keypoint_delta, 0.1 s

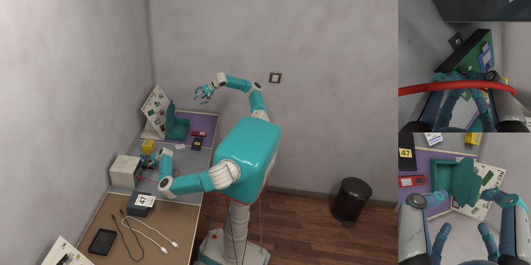R 17 928 1684, -64 74 22, -47 -60 65, 69, tips 0 -42 123, 41 0 123, 0 41 123, -41 0 123. L -295 1275 1415, -53 72 45, -85 -47 -24, 5, tips 0 12 123, 4 0 119, 0 -6 120, -15 0 124. Base. Camera 1319, 1 59 81, 100 -2 0

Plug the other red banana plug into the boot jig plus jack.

R498501501503502497498497503t500499500i501500500m500501500r500500500 L498502501505503501498498498t500483490i486500491m500516489r526500484 B500500500
